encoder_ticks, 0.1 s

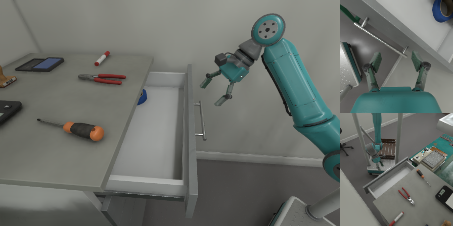R joints 0 12 121 26 -110 -70, 826 91 873, 32 40 -86, 95 -18 27, 76. Camera 566 496 1189, 58 -49 -66, -65 -76 0
2051,2185,3426,2338,791,1256,76

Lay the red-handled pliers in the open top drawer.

2011,2241,3393,2338,798,1387,76
